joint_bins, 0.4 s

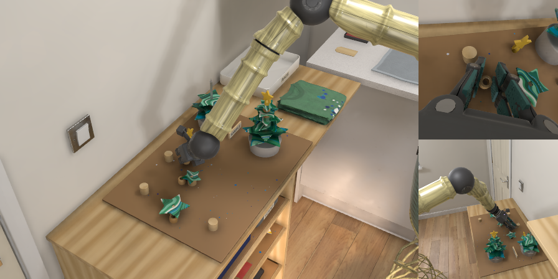R joints 107 -11 33 82 75 57 132, 870 86 46, 60 -35 -72, -49 -87 0, 22. Torso joints 803. Camera 98 1034 1151, 44 -62 -65, -83 -56 -3

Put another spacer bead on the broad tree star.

144 139 133 137 133 126 113 40 128
